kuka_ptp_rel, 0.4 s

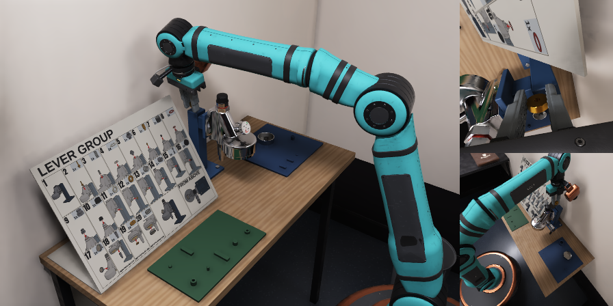R joints -31 14 73 -13 94 107, 708 338 261, 9 -20 -98, 97 25 4, 25. Base. Camera -399 919 906, 70 -45 -55, -55 -84 -1

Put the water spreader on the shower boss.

PTP_REL {A1 -12.11, A2 -2.52, A3 13.63, A4 -28.15, A5 0.46, A6 5.48}
GRIP(0.0)
